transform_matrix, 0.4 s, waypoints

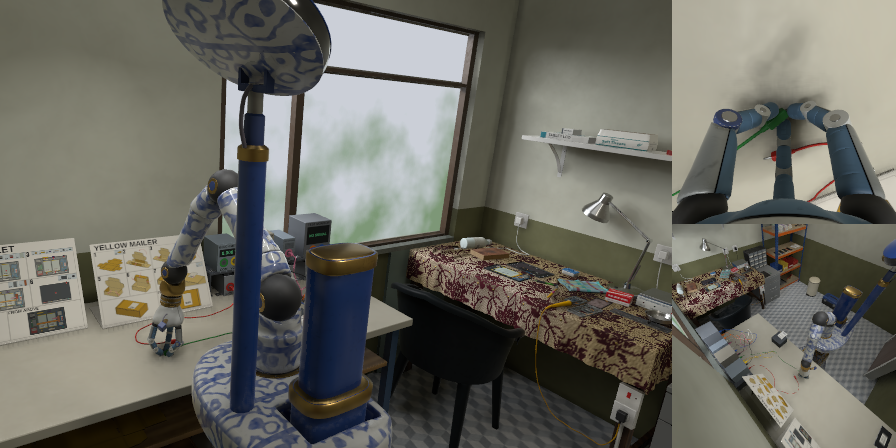R 470 126 16, -1 11 -99, 89 46 4, 12, tips 0 -16 146, 12 7 145, -12 6 146. Base. Camera -874 604 818, 75 -61 -26, -61 -79 9
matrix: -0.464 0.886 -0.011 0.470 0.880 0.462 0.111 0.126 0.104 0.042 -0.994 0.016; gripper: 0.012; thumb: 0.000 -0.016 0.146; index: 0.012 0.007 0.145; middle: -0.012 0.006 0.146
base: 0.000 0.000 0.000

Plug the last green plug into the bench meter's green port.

matrix: -0.465 0.885 -0.008 0.470 0.817 0.432 0.381 0.125 0.341 0.171 -0.924 0.018; gripper: 0.000; thumb: 0.000 -0.012 0.145; index: 0.010 0.006 0.144; middle: -0.006 0.003 0.143
